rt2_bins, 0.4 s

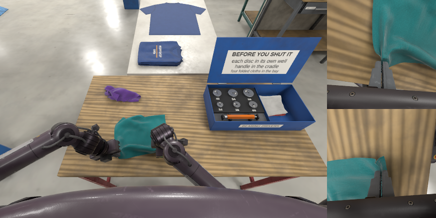R 363 8 53, 9 0 -100, -100 0 -9, 2. L 336 216 57, 10 -22 -97, 26 -93 24, 2. Base. Head 0 56. Camera 125 2 749, 56 0 -83, 0 -100 0

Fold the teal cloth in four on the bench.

0 114 126 114 127 138 129 247 112 126 112 152 133 97 251 128 128 128 128 128
